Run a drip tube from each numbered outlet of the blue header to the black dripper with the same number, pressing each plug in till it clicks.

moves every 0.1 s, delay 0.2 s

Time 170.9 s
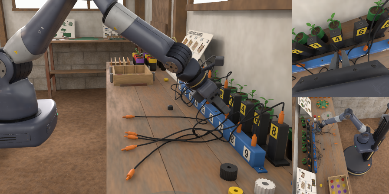C517 R562577452570571510514500401011e455484458

R498506500
R498508500
R498511500
R498513500
R497515500
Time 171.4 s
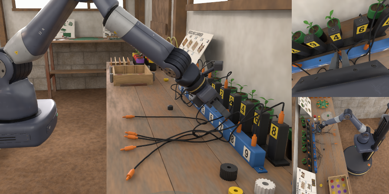C517 R562580452571570510514500401011e456485458

R497517500
R498506500
R499499500
R499497500
hold
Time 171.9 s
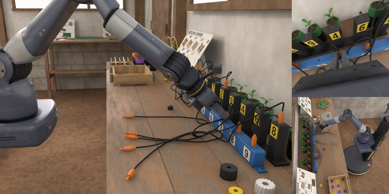C517 R562582452571570510514500401011e457486457

hold
hold
hold
hold
hold
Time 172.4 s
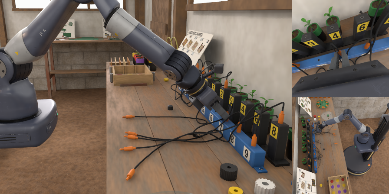C517 R562582452570571510514500401011e457486458

R499499500
hold
hold
hold
hold
hold
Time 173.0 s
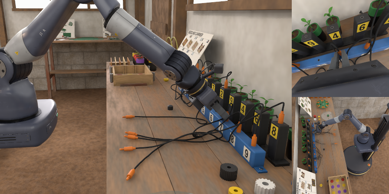C517 R562582452570571510514500401011e457486458

hold
hold
R499499500500500500510
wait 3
R497497500
R490488499
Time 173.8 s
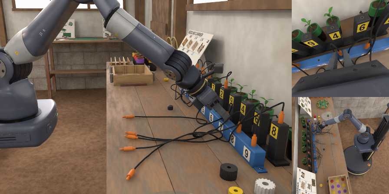C517 R562582452570571510514500401021e457486458

R481479497500500501500
R473475494499499505500
R469478493499499509500
R471485492499499514500
R474491491498499517500
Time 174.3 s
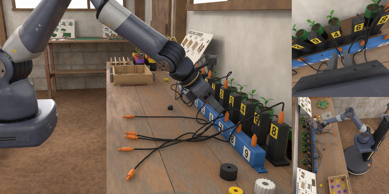C517 R555574451568573510514500401021e450479458

R476493490497500518500
R476492490497500518500
R476493490497499519500
R476493490497499518500
R476494490497499518500
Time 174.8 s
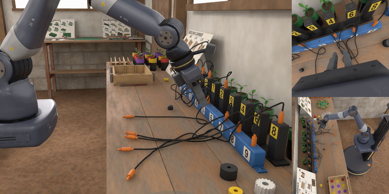C517 R541569446544590507515500401021e444474458

R476496491497499518500
R476498491497499519500
R476500491497499519500
R476502490496500518500
R476504491496500518500
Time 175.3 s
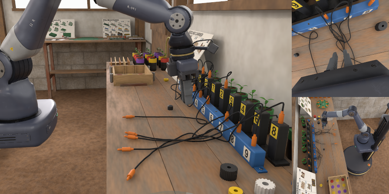C517 R528566441511599502517500402021e445475457

R476507491497499518500
R477510491497499518500
R477512491497499518500
R476514492497499518500
R476518491497499518500
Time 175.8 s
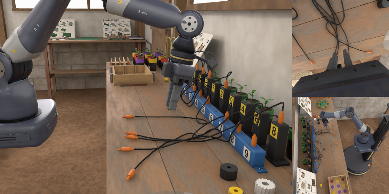C517 R515569436478597496518500402021e452481455

R477520491496499518500
R477520491496499517500
R477520492497499517500
R480517492497499515500
R484514493497499512500
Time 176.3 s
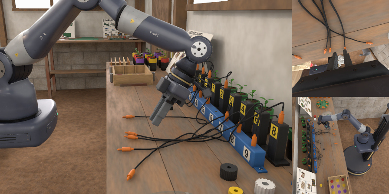C517 R503579431447584489520500402021e461492454

R488510496498500509500
R492506498499500505500
hold
R498500499
R499500500500500500500
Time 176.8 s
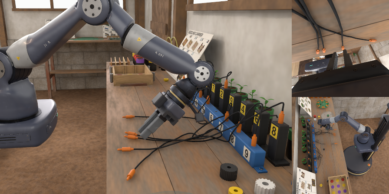C517 R496587428431571486521500402021e466500452

hold
hold
R498499499
R492501497500503500500
R485504494500506500500
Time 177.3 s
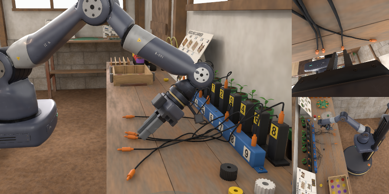C517 R495587428431571486521500402021e466501452

R480507491500508500500
R479509491500508500500
R484511494500505500500
R492511497500503500500
R497510499
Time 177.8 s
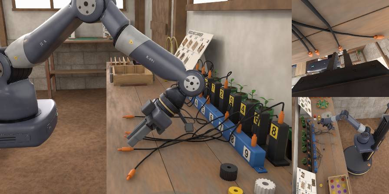C517 R487591424430571494509500400021e464499448

R499507500
R499505500
R499503500
hold
R499501500500500500479
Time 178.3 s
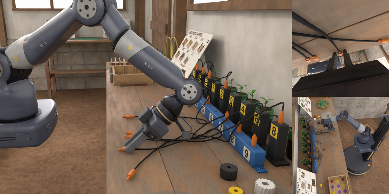C517 R486595424429571495508500400021e464501446

hold
hold
hold
hold
hold
R499485501501500495500
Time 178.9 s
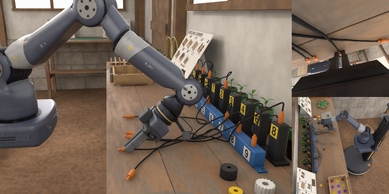C517 R486595423429570495508500400011e465501446

R501469502501500490500
R511459507501500486500
R523459515501499484500
R533461520501499483500
R538465523502499483500
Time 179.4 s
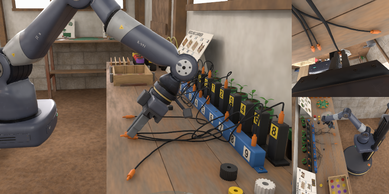C517 R489582426441581495508500400011e458490448

R540467524502499483500
R540467524502500482500
R540468523502500482500
R540468523502499483500
R542469525502499482500
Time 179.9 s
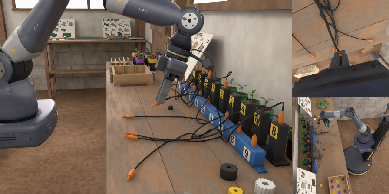C517 R511563438470595497509500400011e451480456

R543471526502499481500
R543474525502499481500
R543477525502499480500
R543481525502499480500
R542485524502499480500
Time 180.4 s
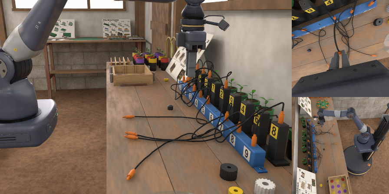C517 R534548452504600501511500401011e449477462

R542490523503500480500
R540494523503499480500
R540498523502499480500
R539502523502499480500
R537509521503499481500
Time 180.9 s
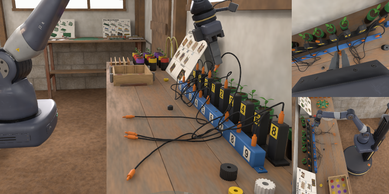C517 R557541466539592505513500401011e450478466

R534517519503499481500
R522528512502500485500
R511536505501500489500
R503535501501500493500
R500528500501500496500
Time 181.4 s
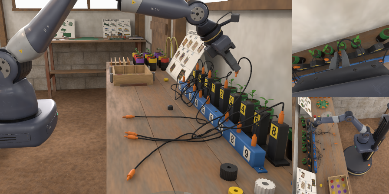C517 R574550476565575509514500401011e454482470

R499517499500500497500
R499510499
hold
hold
hold
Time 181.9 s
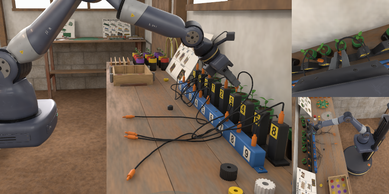C517 R575561476570571510514500401011e457485470

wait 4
R499502499
R499505499
R499506499
R499505499
R499506499
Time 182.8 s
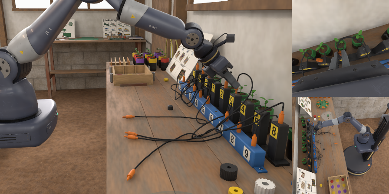C517 R575563475570571510514500401011e457485470

R499508500
R498511500
R498514500
R498516500
R498517500
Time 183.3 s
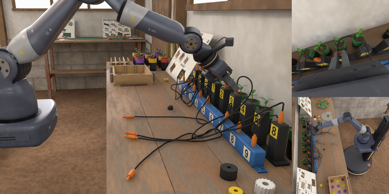C517 R575565475571570510514500401011e458486470

R499507500
R499498500
R499497500
hold
hold
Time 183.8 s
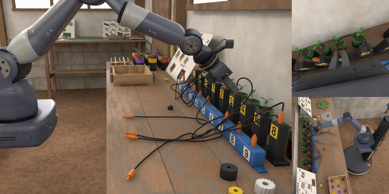C517 R575567475570571510514500401011e459487470

hold
hold
hold
hold
R499499500
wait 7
R499499500500500500510
hold
hold
hold
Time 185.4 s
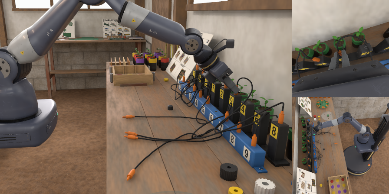C517 R575567475570571510514500401016e459487470

R497497499
R489488498
R480479496500500501500
R471478493500501505500
R467484490499503510500
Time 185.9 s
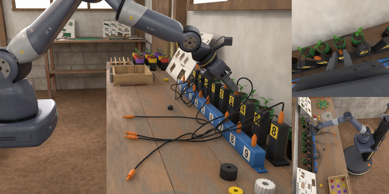C517 R572564475570571510514500401021e457485470

R468493487498504514500
R470501486498505517500
R471503486499505518500
R471503486499505519500
R471503486499505518500
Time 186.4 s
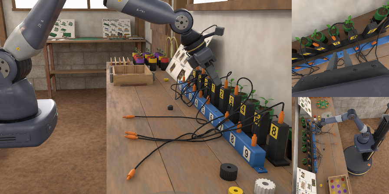C517 R556559469553585504508500400021e448476469

R472504487499505518500
R472504487500505518500
R472505487500505519500
R471507486500505519500
R471508487501505518500
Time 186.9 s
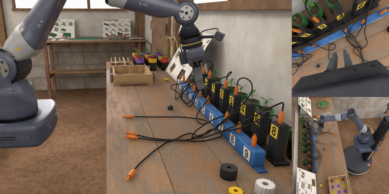C517 R541561462522598500498500400021e448476467

R472509487502505518500
R472510487502505518500
R472512487502504518500
R472513487502504518500
R472516487502505518500
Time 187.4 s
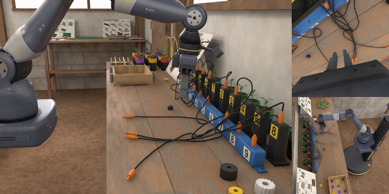C517 R526566455488599502489500401021e453481463

R472517488503505518500
R472519487503505518500
R473520487503505517500
R473520487504505517500
R473519488504504517500
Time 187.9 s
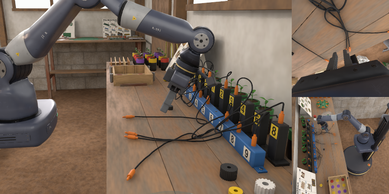C517 R511576448456589509480500402021e460490457

R476518489504504515500
R480515491503503513500
R486509494502502509500
R491505497501501505500
R495502498
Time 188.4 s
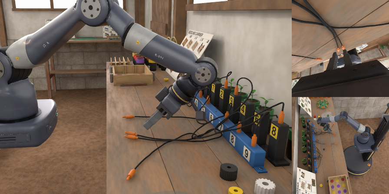C517 R499586442434573519473500404021e466501450

hold
R499500500500500500500
hold
hold
R498500500500500500497
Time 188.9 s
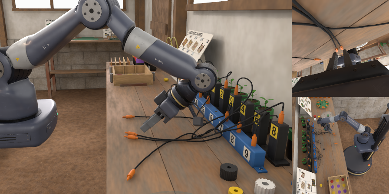C517 R498587442432571519472500404021e466503449

R491504500
R484509500
R486512500500499500500
R492513500
R494512501
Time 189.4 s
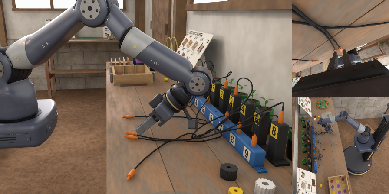C517 R493590442432571519472500404018e465502449

R494509501
R493504502
R491501503
R489501503
R489500503
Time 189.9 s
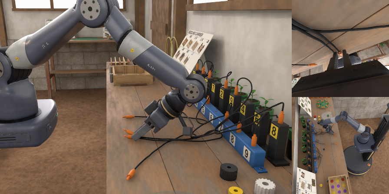C517 R490594442432571519473500404018e466502448

hold
R498501500
R501501500
R502502499
R502503499
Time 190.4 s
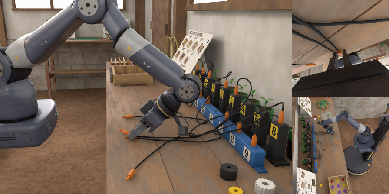C517 R488594443432571519473500404018e464499449

hold
R501503500500500499482
hold
hold
R500503498
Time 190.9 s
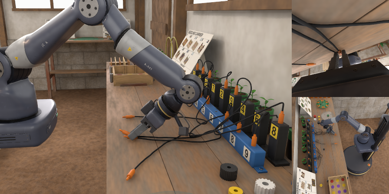C517 R488595443432570520474501404011e465500449

hold
hold
hold
R500488498497500495500
R502474499496500491500
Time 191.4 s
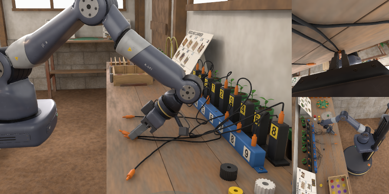C517 R488595443432570520473502404011e465501449

R508469503496499487500
R515474507496497484500
R521481511496496483500
R525488513496495483500
R527492513496495483500
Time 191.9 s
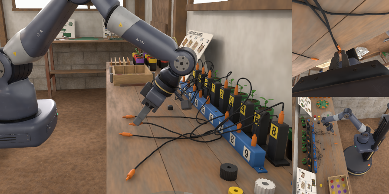C517 R493583445448585513476500403011e457487453

R527493512497495483500
R527493512497495483500
R527492513497495483500
R526492513498495483500
R527492512499495482500
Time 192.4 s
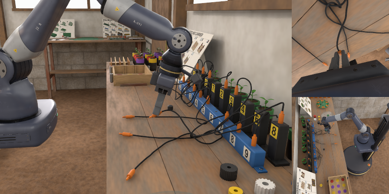C517 R508578452476597503486500401011e451479460

R528493513499495482500
R527493513499494483500
R527492512499494483500
R527492512499495482500
R528493513500495482500
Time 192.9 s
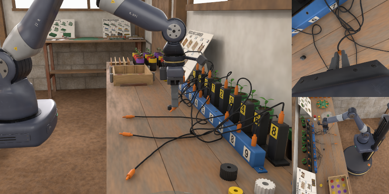C517 R524574459508600500496500400011e446474465

R527493513501495483500
R527492513501495483500
R528492513501495482500
R528493513501494482500
R528495512501495483500
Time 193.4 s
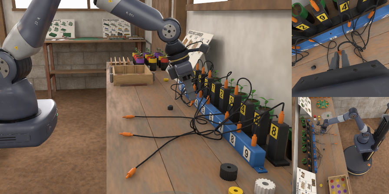C517 R539571467540592503506500400011e444473467

R529501511502496483500
R529509510502496483500
R524514506502498487500
R516515503501500491500
R510511501501500495500
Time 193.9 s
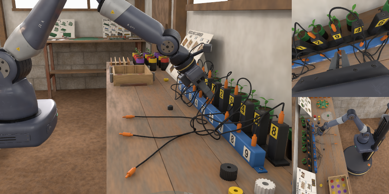C517 R555572473565575509514500401011e448476469

R504506500501500497500
R501502499
hold
hold
hold
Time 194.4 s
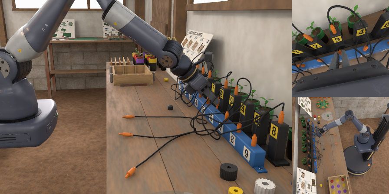C517 R559576473570570510514500401011e453481468

hold
hold
hold
R499502499
R499505499
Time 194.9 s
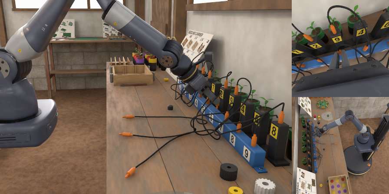C517 R559576473570570510514500401011e453481468

R499507499
R498506499
R498507500
R498508500
R498511500
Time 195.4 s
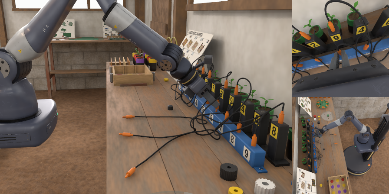C517 R559579473571570510514500401011e454482468

R498513500
R497517500
R497519500
R498511500
R499499499
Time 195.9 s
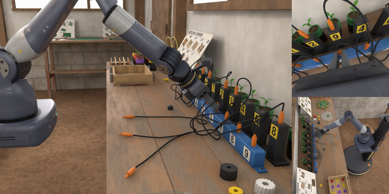C517 R559581473572568510513500401012e455483468

R499495499
hold
hold
hold
hold
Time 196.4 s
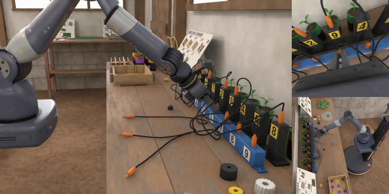C517 R559583473570571510514500401011e456484468

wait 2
R499498500
R499501500
R499503500
R499504500
R499501500
